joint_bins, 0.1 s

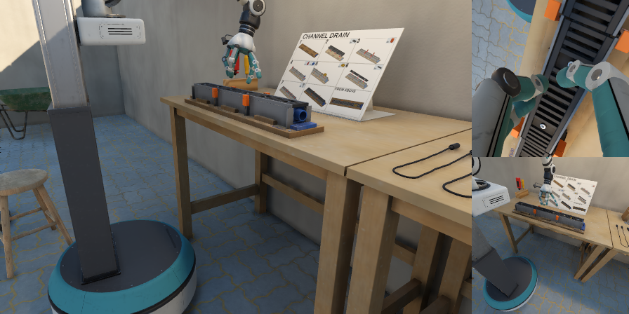R joints 14 40 105 -9 56 21, 474 -137 997, -37 -4 -93, 82 -49 -30, 123, tips 0 -16 147, 23 -8 147, 44 61 147, -68 95 130, -23 -7 147. Torso joints 824. Base. Camera -40 -1243 1100, 40 85 -34, 90 -43 -1

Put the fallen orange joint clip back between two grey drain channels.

137 132 120 125 131 121 198 128 128 128 128 128 128 128 128 128 128 128 128 128 128 128 128 128 128 128
